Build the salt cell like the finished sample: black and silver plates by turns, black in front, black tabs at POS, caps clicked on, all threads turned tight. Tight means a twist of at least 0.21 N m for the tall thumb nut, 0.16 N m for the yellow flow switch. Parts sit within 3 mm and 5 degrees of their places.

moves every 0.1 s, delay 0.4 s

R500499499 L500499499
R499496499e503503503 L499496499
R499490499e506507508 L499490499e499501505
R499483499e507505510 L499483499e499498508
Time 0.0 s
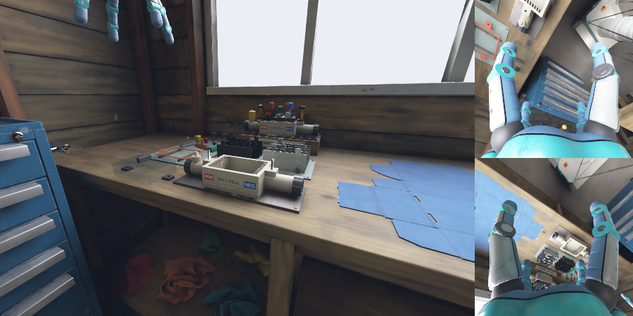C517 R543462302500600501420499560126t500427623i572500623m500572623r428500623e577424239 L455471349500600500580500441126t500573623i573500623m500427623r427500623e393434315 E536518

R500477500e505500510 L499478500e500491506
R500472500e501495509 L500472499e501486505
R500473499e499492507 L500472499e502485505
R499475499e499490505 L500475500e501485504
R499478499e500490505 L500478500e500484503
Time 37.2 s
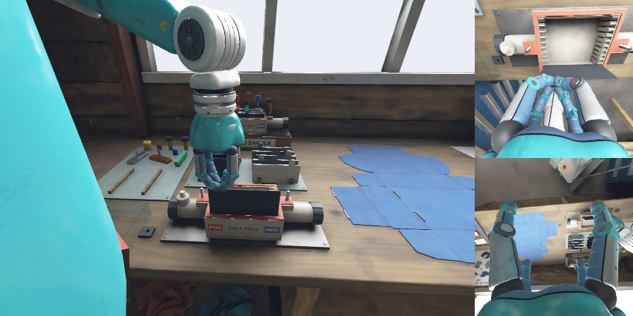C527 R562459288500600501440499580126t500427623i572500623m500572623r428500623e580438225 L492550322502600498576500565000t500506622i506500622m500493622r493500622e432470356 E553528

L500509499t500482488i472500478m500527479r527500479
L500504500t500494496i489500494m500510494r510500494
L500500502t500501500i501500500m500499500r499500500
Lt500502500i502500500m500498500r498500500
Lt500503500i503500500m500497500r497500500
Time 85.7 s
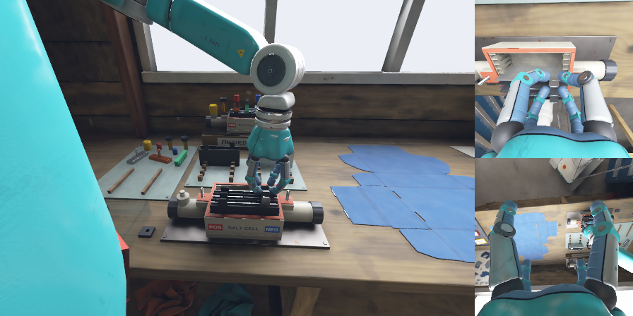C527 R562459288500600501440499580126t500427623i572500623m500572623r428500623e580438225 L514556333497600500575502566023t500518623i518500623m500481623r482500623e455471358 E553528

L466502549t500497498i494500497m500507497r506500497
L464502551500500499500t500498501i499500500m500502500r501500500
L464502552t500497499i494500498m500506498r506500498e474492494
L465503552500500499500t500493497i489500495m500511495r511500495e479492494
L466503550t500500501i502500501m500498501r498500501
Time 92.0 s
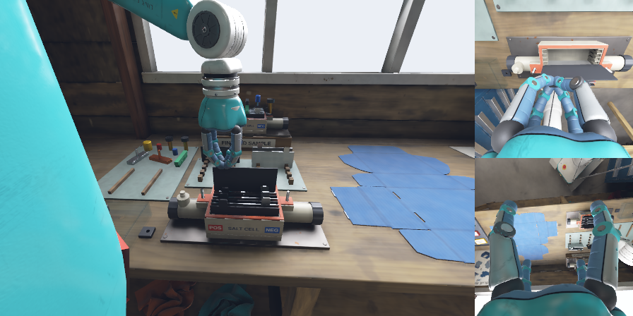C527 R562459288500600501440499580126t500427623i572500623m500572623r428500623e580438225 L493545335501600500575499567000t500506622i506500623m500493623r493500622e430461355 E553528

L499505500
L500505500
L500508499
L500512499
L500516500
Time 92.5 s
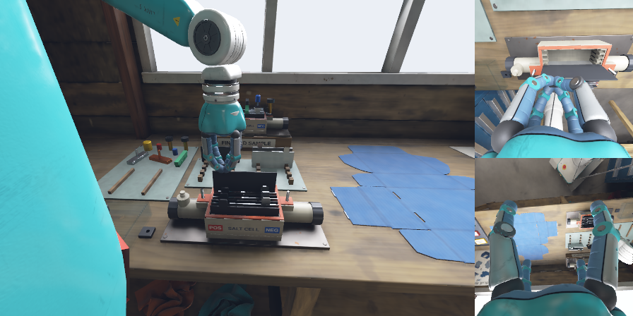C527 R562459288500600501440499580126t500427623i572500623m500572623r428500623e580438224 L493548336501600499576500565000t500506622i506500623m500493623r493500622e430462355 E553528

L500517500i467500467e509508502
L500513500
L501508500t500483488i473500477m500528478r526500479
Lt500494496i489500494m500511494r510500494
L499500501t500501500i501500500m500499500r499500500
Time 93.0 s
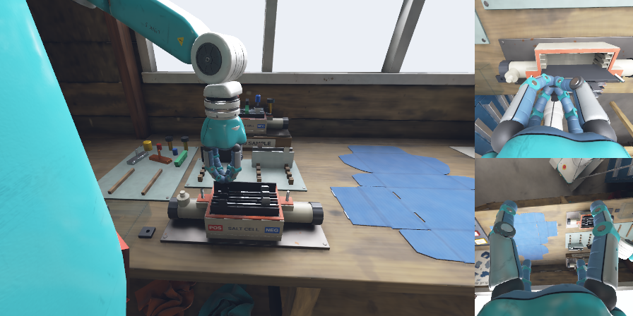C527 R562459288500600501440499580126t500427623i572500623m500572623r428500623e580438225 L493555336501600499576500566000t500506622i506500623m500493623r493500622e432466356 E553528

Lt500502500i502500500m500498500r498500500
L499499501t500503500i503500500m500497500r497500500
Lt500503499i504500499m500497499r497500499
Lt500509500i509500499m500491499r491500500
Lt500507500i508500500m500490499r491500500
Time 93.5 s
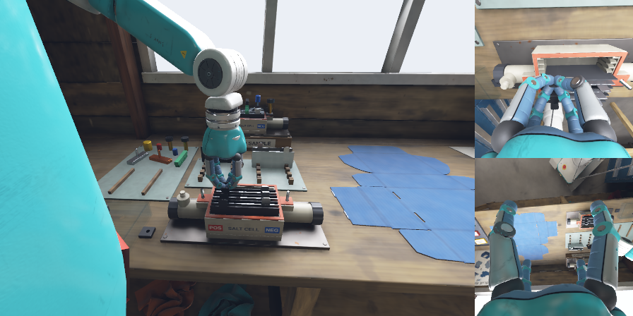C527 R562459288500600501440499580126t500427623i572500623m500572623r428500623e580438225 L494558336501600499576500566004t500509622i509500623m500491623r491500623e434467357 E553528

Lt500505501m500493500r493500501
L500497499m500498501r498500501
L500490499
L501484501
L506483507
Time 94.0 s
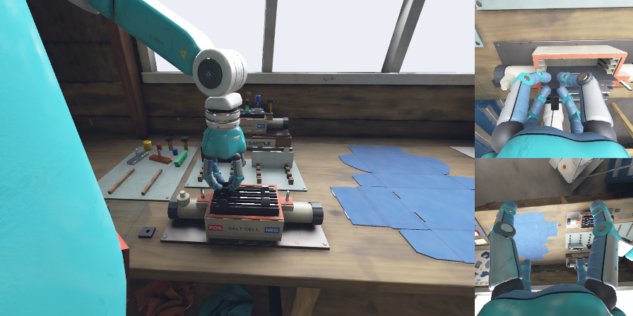C527 R562459288500600501440499580126t500427623i572500623m500572623r428500623e580438225 L493559336501600499576500566022t500517622i517500623m500482622r482500623e434467357 E553528

L513486515
L524493528
L533499539m500501500r501500500
L539502545501500500500t500496498i495500498m500506497r506500497
L540502546t500499500i498500500m500502500r502500500e535511504
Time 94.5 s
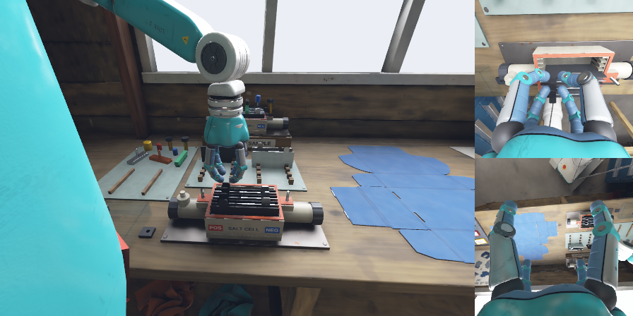C527 R562459288500600501440499580126t500427623i572500623m500572623r428500623e581438225 L497552340501600499576500566022t500518623i518500623m500482623r482500623e434464357 E553528

L539502546501499500500t500497499i495500498m500506498r506500498e538510502
L539501546t500493497i490500495m500510495r510500495
L538502545t500502501i502500501m500499501r499500501
L537501543t500503502i504500503m500495503r495500503
L531501536m500493503r493500503
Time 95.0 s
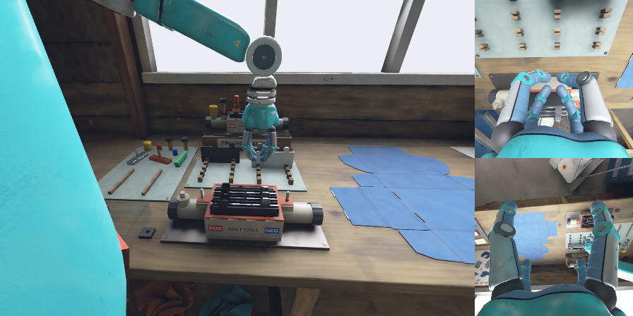C527 R562460288500600501440499580126t500427623i572500623m500572623r428500623e581438224 L515554361500600499575500566017t500516622i515500622m500485622r485500622e447469358 E553528

L524500529
L515499519
L509499512
hold
L500499501
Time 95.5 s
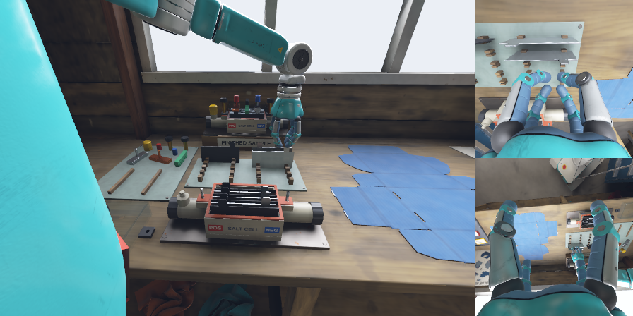C527 R562459288500600501440499580126t500427623i572500623m500572623r428500623e580438224 L534555383500600499575501566018t500516623i515500623m500485623r485500623e469477356 E553528

hold
hold
hold
hold
L499498500
hold
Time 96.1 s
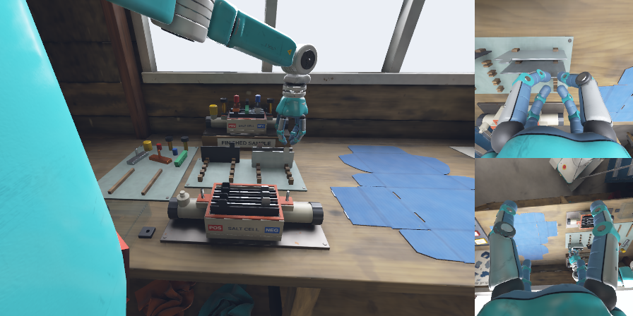C527 R562459288500600501440499580126t500427623i572500623m500572623r428500623e580438224 L538555387500600500575500566019t500516623i516500623m500484623r484500623e477480353 E553528

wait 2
L498503499
L498507499
L498510499
L499511500501499500500
L500509500
L499506500500500500500
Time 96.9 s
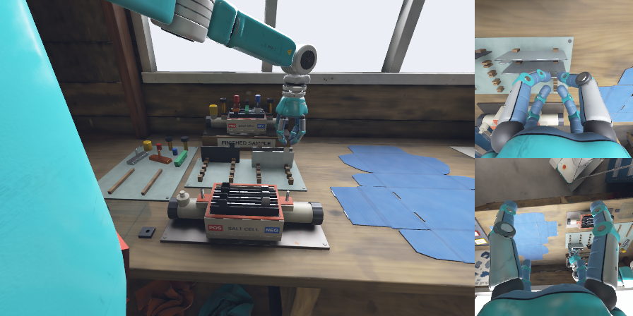C527 R562459288500600501440499580126t500427623i572500623m500572623r428500623e580438225 L537556387500600500575500566019t500516623i516500623m500484623r484500623e477480353 E553528

L499502499
hold
hold
Lt500495500i495500500m500504500r504500500
hold
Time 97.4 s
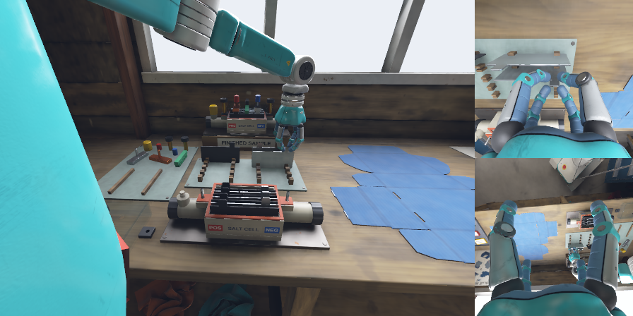C527 R562459288500600501440499580126t500427623i572500623m500572623r428500623e580438224 L537562387500600500574500567019t500516623i516500623m500484623r484500623e478483352 E553528

Lt500494500i494500500m500505500r505500500
Lt500494500i494500500m500505500r505500500
Lt500495500i494500500m500505500r505500500
Lt500494500i494500500m500505500r505500500
Lt500495497i492500495m500507496r507500496
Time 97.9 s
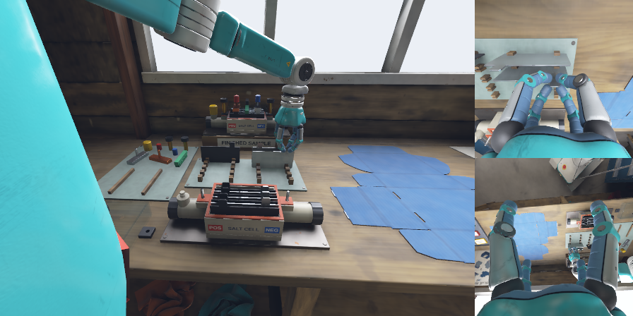C527 R562459288500600501440499580126t500427623i572500623m500572623r428500623e580438224 L537562387500600500574500567011t500512623i512500624m500487623r487500623e478483352 E553528

L499499500t500485490i478500484m500521486r521500486
Lt500477481i467500470m500531473r532500473
Lt500475479i465500467m500533470r533500470
Li466500468m500532471
Lt500476481
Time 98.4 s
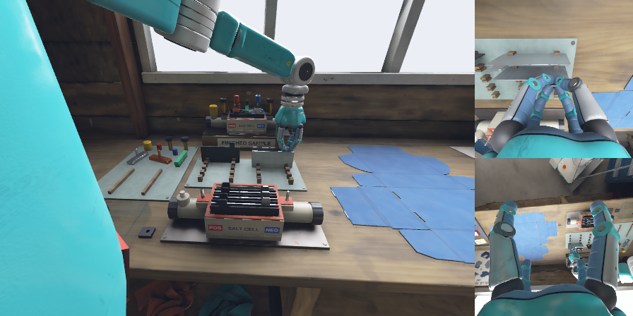C527 R562459288500600501440499580126t500427623i572500623m500572623r428500623e580438224 L537562387500600500574500567003t500507624i507500624m500491623r491500623e478483352 E553528

hold
hold
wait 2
L500498500
hold
hold
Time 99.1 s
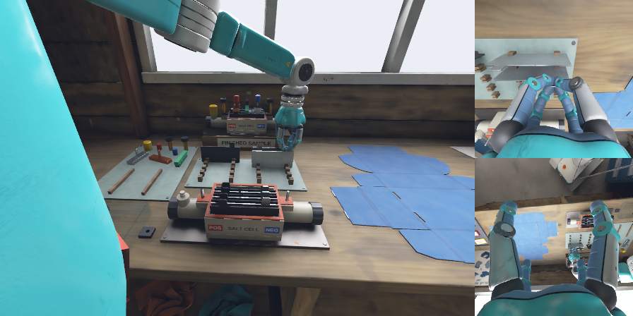C527 R562459288500600501440499580126t500427623i572500623m500572623r428500623e580438224 L537562387500600500574500567000t500506622i506500623m500492622r493500622e479484352 E553528

L500490500
L499482499
L497476495
L493474489
L487478475
L480485460
L476488451
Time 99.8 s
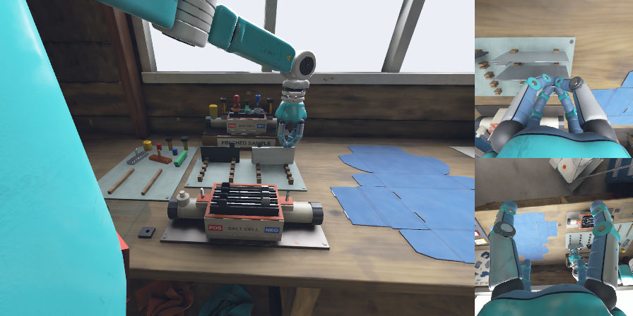C527 R562459288500600501440499580126t500427623i572500623m500572623r428500623e580438224 L537557387500600500574500567000t500506622i506500623m500493622r493500622e478481352 E553528

L475488447500500501500
L475488446
L475488447e477485501
L476489450e481485500
L478490455
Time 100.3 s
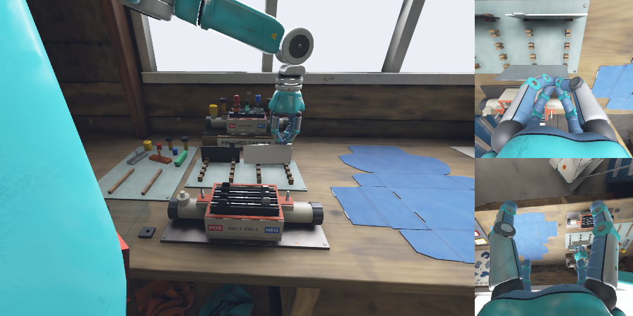C527 R562459288500600501440499580126t500427623i572500623m500572623r428500623e580438224 L528548369501600501574499567000t500506622i506500623m500493622r493500622e462471357 E553528

L483494463
L488497473
L492502485
L496506493
L499505497
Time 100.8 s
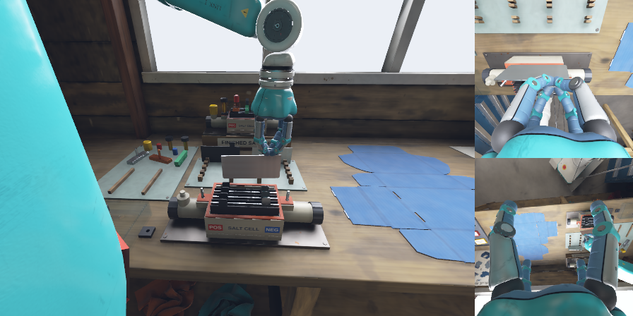C527 R562459288500600501440499580126t500427623i572500623m500572623r428500623e580438225 L516543343500600501575499567000t500506622i506500623m500493622r493500622e450463358 E553528

hold
hold
hold
hold
L501500500499501502500
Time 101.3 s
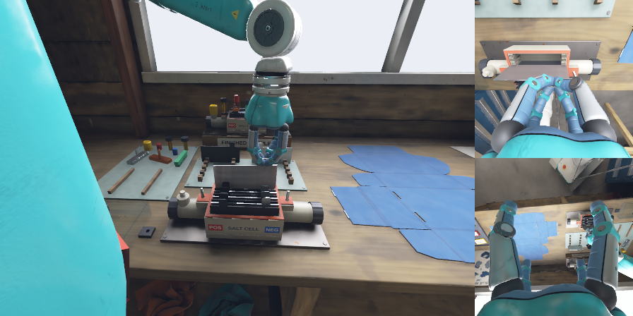C527 R562459288500600501440499580126t500427623i572500623m500572623r428500623e580438225 L513545337500600500575500567000t500506622i506500623m500493622r493500622e450464358 E553528

L502502500499501504500
L502504500
L500505499
L499505500
L499505500
L500508499
L500512499
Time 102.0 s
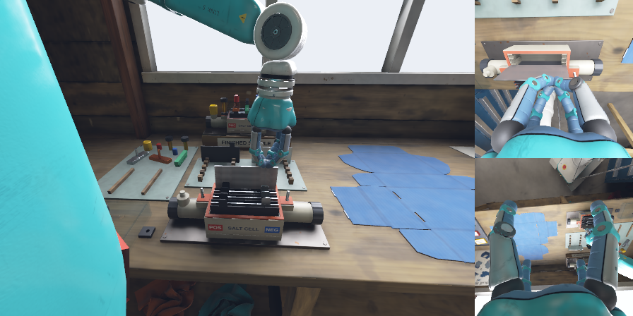C527 R562459288500600501440499580126t500427623i572500623m500572623r428500623e580438224 L514547337496600499575503566000t500506622i506500623m500493622r493500622e452466358 E553528

L499516500
L499517500
L499513500
L499509500t500482487i473501478m500526480r526501480
L500503501t500493496i489500494m500510494r510500494
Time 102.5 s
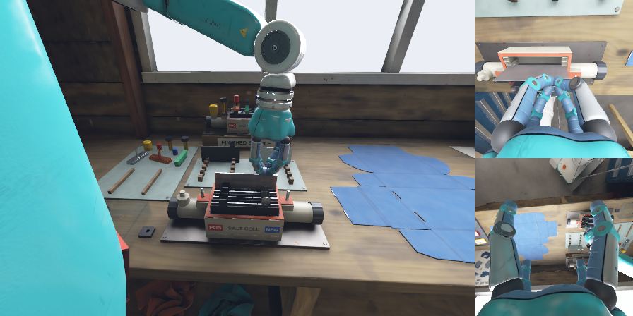C527 R562459288500600501440499580126t500427623i572500623m500572623r428500623e580438225 L514552337496600499575503566000t500506622i506500623m500493622r493500622e454469358 E553528

L500500502500500500500t500501500i501500500m500499500r499500500
Lt500502500i502500500m500498500r498500500
Lt500503500i503500500m500497500r497500500
L499499501t500503499i503500499m500497499r496500499
Lt500509500i509500500m500491500r491500500
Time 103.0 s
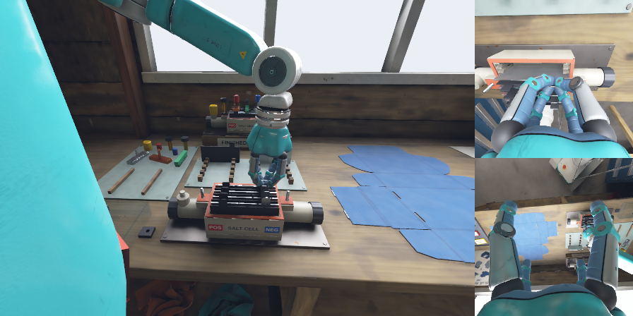C527 R562459288500600501440499580126t500427623i572500623m500572623r428500623e580438225 L514558337496600499575503566001t500506622i506500623m500492622r492500622e454472358 E553528

Lm500491500r491500500
Lr493500501
Lm500499501r499500501
L499497499
L499490499
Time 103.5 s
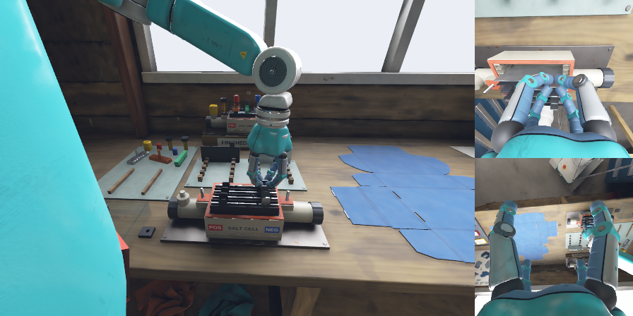C527 R562459288500600501440499580126t500427623i572500623m500572623r428500623e580438225 L514558338496600499575503566012t500512622i511500623m500486622r486500622e454472358 E553528

L499483501500502500500
L498483507499511499500
L495486514499523499500
L491492524499537499500e489490499
L489498531498547499500t500498500i498500500m500502500r502500500e488492499
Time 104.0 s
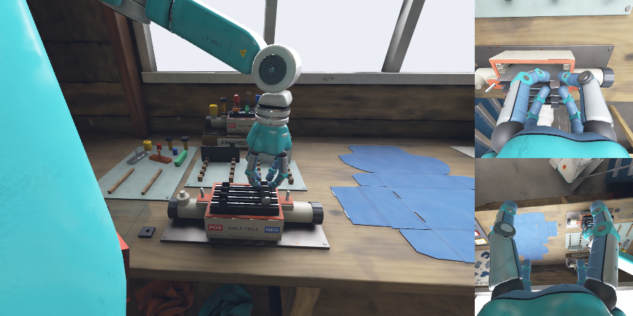C527 R562459288500600501440499580126t500427623i572500623m500572623r428500623e580438224 L514556338496600499575503566023t500518623i518500623m500482623r482500623e453470358 E553528

L489500533498551499500t500497499i494500498m500505498r505500498
L488501533499552499500t500499500i499500500m500501500r501500500
L489501533499552499500
L489501533499552499500m500499501r499500501
L489501533499552499500
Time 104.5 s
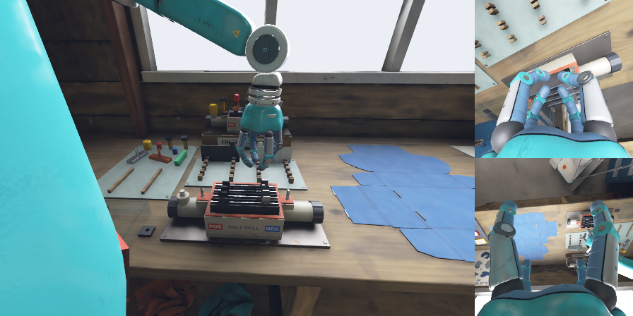C527 R562458288500600501440499580126t500427623i572500623m500572623r428500623e580437225 L511551348497600499598503520022t500518623i518500623m500482623r482500623e448465358 E553528

L489501533499552499500e496500500
L489501533499552499500
L489501533500552499500
L489502532500552499500
L490500533500551499500
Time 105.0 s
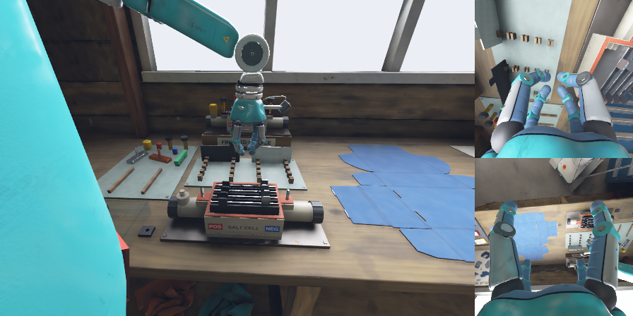C527 R562458288500600501440499580126t500427623i572500623m500572623r428500623e580437225 L505552366498600499572501430019t500516623i516500623m500484623r484500623e442466358 E553528

L489501532500551499500
L490500529500547499500
L491500526500541499500
L494499518500530500500
L496499511500519500500
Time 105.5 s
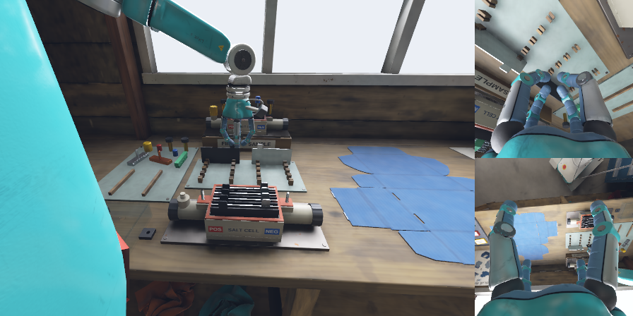C527 R562460288500600501440499580126t500427623i572500623m500572623r428500623e581438224 L499555385499600500484500401019t500516623i516500623m500484623r484500623e440469358 E553528

L498499505500509500500
L499499501501503500500
hold
L499498500
hold
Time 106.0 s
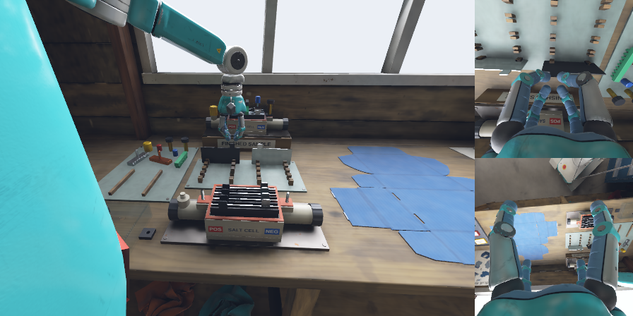C527 R562460288500600501440499580126t500427623i572500623m500572623r428500623e581438224 L495556397500600500427500431019t500516623i516500623m500484623r484500623e442473358 E553528

hold
L500503498
L500507497
L500511498
L499512499
L499510499
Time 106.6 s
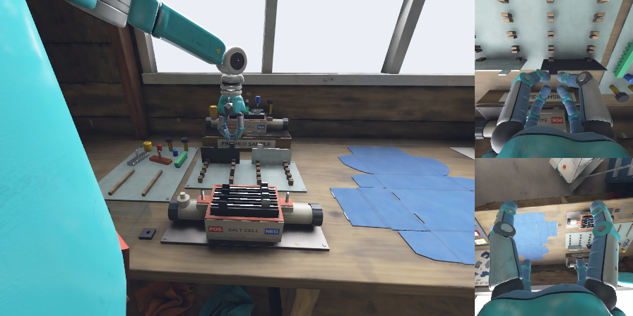C527 R562460288500600501440499580126t500427623i572500623m500572623r428500623e581438224 L495556397500600501426500433019t500516623i516500623m500484623r484500623e442473358 E553528

L500506499
L500502499
hold
hold
Lt500497500i496500500m500505500r504500500
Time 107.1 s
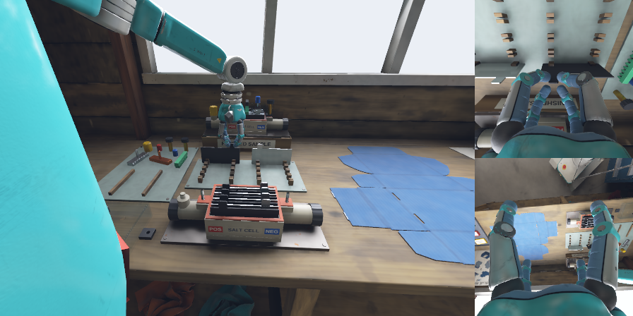C527 R562460288500600501440499580126t500427623i572500623m500572623r428500623e581438224 L495562397500600500426500433019t500516623i516500623m500484623r484500623e443476358 E553528

Lt500496500i495500500r505500500
Lt500496500i495500500m500506500r505500500
Lt500496501i495500500m500506500r506500500
Lt500496501i495500500m500506500r506500500
Lt500495500i494500500m500506500r506500500
Lt500494499i499500499m500502499r506500499
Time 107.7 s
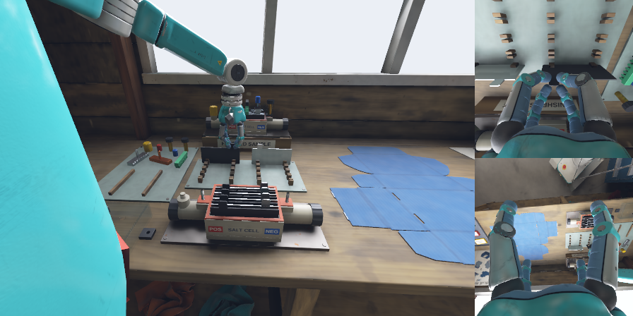C527 R562460288500600501440499580126t500427623i572500623m500572623r428500623e581438224 L496563397500600500426500433013t500513623i513500623m500487624r487500623e443476358 E553528

Lt500490494i485500491m500516490r516500491
Lt500481486i472500478m500529476r528500477
Lt500475479i465500467m500536465r536500465
Li466500469m500535467r534500466
Lt500477482i467500470r534500468
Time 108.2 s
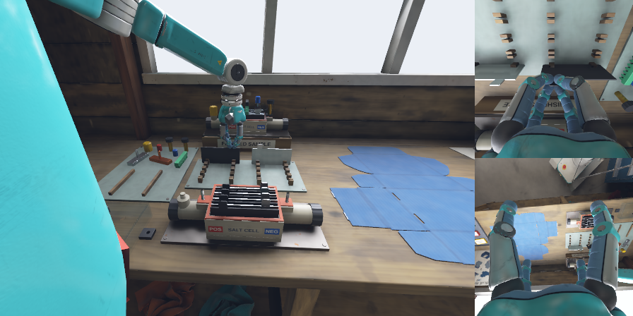C527 R562460288500600501440499580126t500427623i572500623m500572623r428500623e581438224 L496563397500600500426500433004t500509624i509500624m500491624r492500625e443476358 E553528

Lm500534469
hold
hold
L499490499
L499481499500499500500
L499474494500492500500
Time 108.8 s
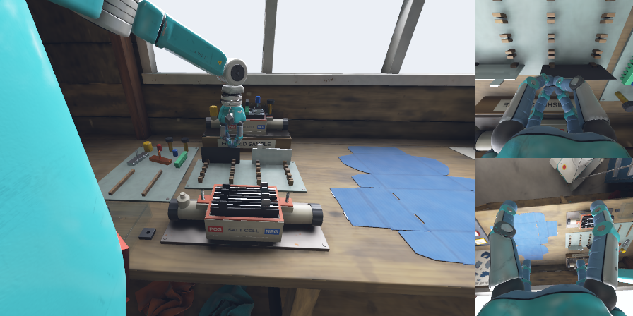C527 R562460288500600501440499580126t500427623i572500623m500572623r428500623e581438224 L496563397500600500426500433000t500506622i507500622m500494623r494500623e443476358 E553528

L499472487500481500500
L499475478500466500500
L499480470500453499500
L498484466500447499500
L498484465500445500500i467499470r534499467
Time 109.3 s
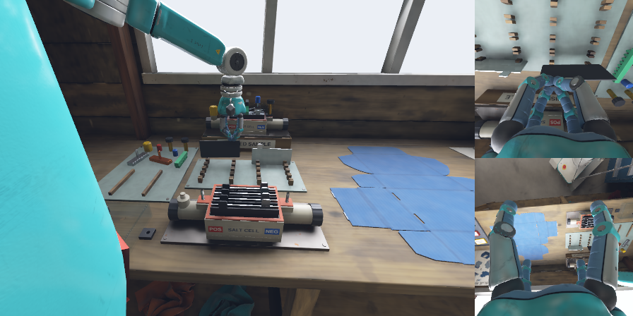C527 R562460288500600501440499580126t500427623i572500623m500572623r428500623e581438224 L495555395500600501432500427000t500506622i507500622m500494623r494500623e441472358 E553528

L498484466499445500500
L499484466499445499500e491486496
L499484466499445499500
L498484466499445500500
L498485466499445500500
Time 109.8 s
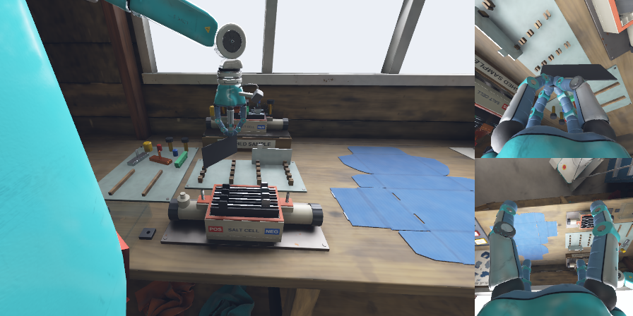C527 R562460288500600501440499580126t500427623i572500623m500572623r428500623e581438224 L495545378500600501515501401000t500506622i507500622m500494623r494500623e432464356 E553528

L499484466499444500500
L499484465499444500500
L498485466500445500500
L498493468499447500500
L499505470499451499500i467499470r534499466e504500501
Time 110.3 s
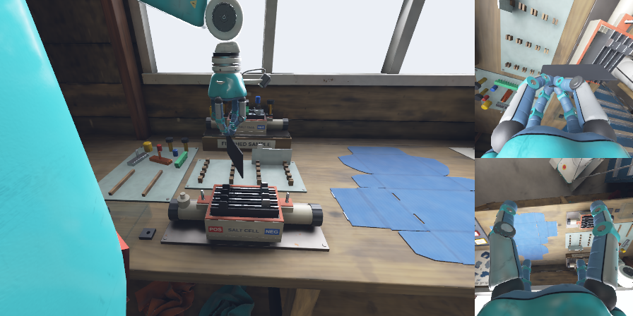C527 R562460288500600501440499580126t500427623i572500623m500572623r428500623e581438224 L495537360501600501592499462000t500506622i507500622m500494623r494500623e427458354 E553528

L500517476499461499500
L500525485499476500500
L499527493500489500500i467499470r534499466
L499519498i467499470r534499466
L499510500t500478483i467499470r534499466
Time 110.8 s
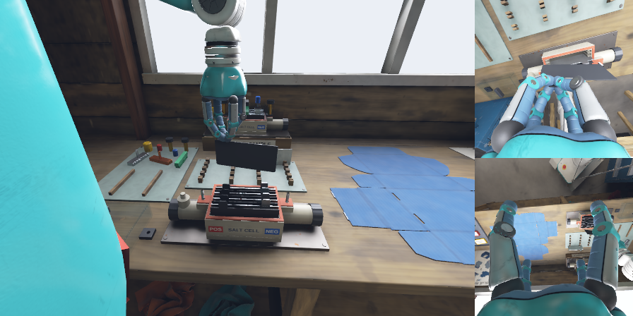C527 R562460288500600501440499580126t500427623i572500623m500572623r428500623e581438224 L494537342502600500581498559000t500506622i507500622m500494623r494500623e427457353 E553528

L499503500i467499470r534499466
L499500499i467498470r534499466
Li467498470r534499466
Li467498470r534499466
Li467498471r534498466
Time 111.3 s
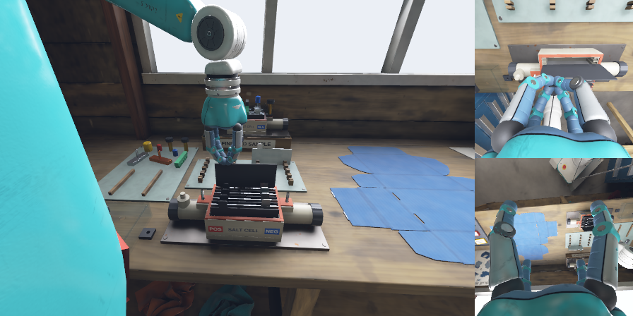C527 R562460288500600501440499580126t500427623i572500623m500572623r428500623e581438224 L494546340502600500575498566000t500506622i507500622m500494623r494500623e429461355 E553528

Li467498471r534498466
Li467498471r534498466
Li467498470r534498465
L500499500499500500500i467498470r534498465
L499500500498501501500i467498470r534498465
L498502500i467498470r534498465
L498504500i467498470r534498465
L499505499i467498470r534498465
L500505499500500500500i467498470r534498465
L500506500i467498470r534498465
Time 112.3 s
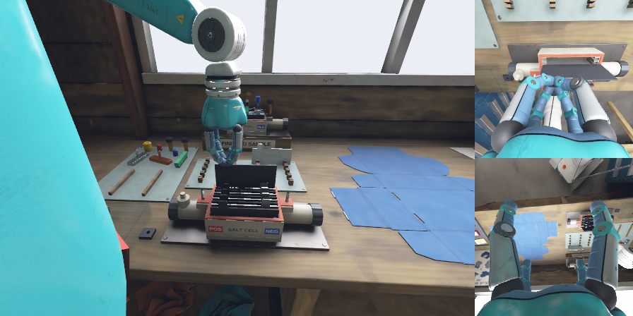C527 R562460288500600501440499580126t500427623i572500623m500572623r428500623e581438224 L494546340501600499575500566000t500506622i507500622m500494623r494500623e429461355 E553528

L500509500i467498470r534498465
L500513499i467498470r534498465
L500517499i467498470r534498465
L500516500i467498470r534498465
L500511500i467498470m500534468r534498465
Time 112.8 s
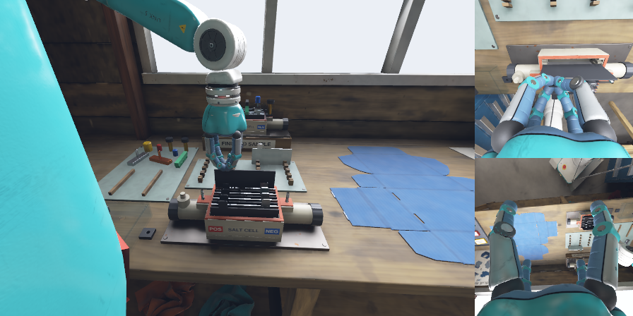C527 R562460288500600501440499580126t500427623i572500623m500572623r428500623e581438224 L494550340501600498575501566000t500507622i507500622m500494623r494500623e431464356 E553528

L500506500t500487492i479498486m500522485r522498484
L500502501t500499499i498500499m500502499r502500499
Lt500501500i501500500m500499500r499500500
L499498501t500502500i503500500m500498500r498500500
Lt500503499i503500499m500497499r497500499
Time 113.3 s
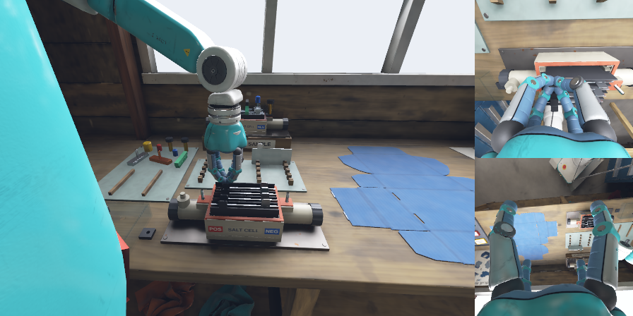C527 R562460288500600501440499580126t500427623i572500623m500572623r428500623e581438224 L494558340500600498575501566000t500506622i507500622m500494623r494500623e433468356 E553528

Lt500507499i507500499m500493499r492500499
L500499500t500509500i508500500m500491499r490500499
L500499500t500506501i506500501m500491500
Lm500496501r496500501
Lr499500501
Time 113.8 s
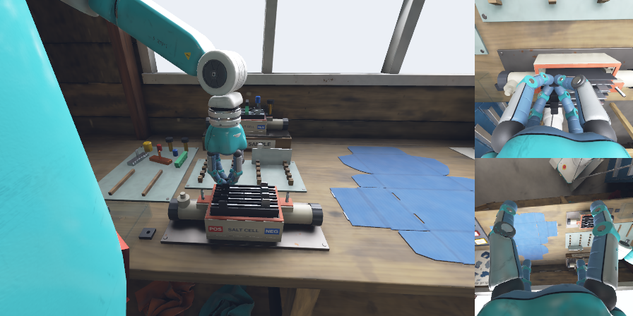C527 R562460288500600501440499580126t500427623i572500623m500572623r428500623e581438224 L494559341501600498575501566008t500511622i510500622m500489623r490500623e433468357 E553528

L499496499
L499488499m500501500r501500500
L501483502500504500500
L503483508500514500500
L507488516500527500500e504492500
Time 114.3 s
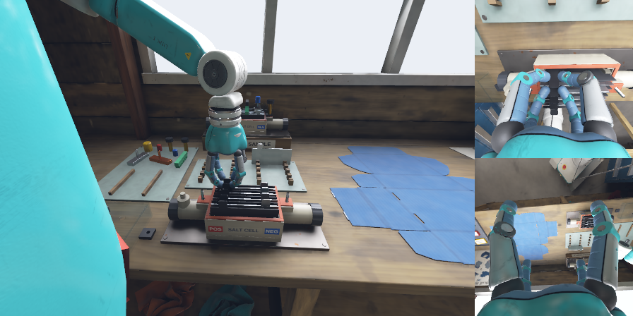C527 R562460288500600501440499580126t500427623i572500623m500572623r428500623e581438224 L494559341501600498575500566023t500518623i517500623m500481623r481500623e433468356 E553528

L511494525500542499500e507496501
L513499531500552499500t500499499i499500499m500502499r502500499e510500502
L513501533501555499500t500495498i493500497m500508497r508500497
L513502532501554499500t500499500i499500500m500502499r502500499
L513501531500554500500t500496498i494500497m500507497r507500497
